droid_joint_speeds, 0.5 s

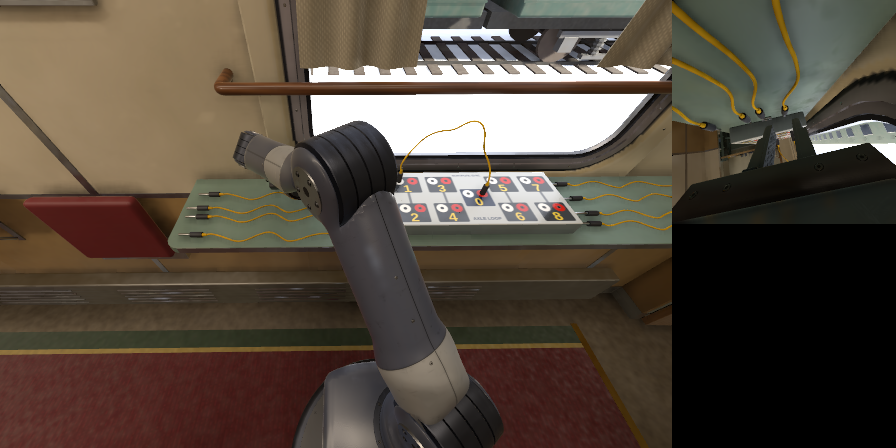R joints -36 47 63 -49 97 -60, 544 149 55, 17 -80 -57, 98 21 0, 26. Torso joints 299. Base. Head 0 50. Camera 19 154 521, 65 0 -76, 0 -100 0

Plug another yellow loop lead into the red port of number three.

[0.08, 0.04, -0.03, 0.02, 0.03, 0.03, 0.77, 0.000, 0.000, 0.000, 0.000, 0.00, 0.00]
